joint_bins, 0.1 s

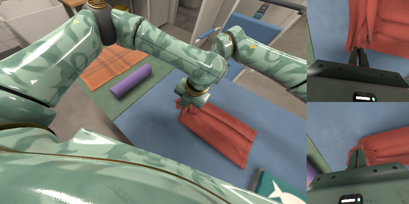R joints 90 24 -85 88 -133 107 51, 534 -90 907, 2 4 -100, -38 -92 -4, 4. L joints 103 5 -102 102 120 -98 105, 394 -33 909, 2 5 -100, -37 -93 -5, 8. Torso joints 283. Base. Camera 152 22 1301, 47 16 -87, 32 -95 0

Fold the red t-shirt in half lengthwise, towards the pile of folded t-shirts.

130 135 130 136 130 130 128 0 134 121 129 125 135 125 132 16 128 128 128 128
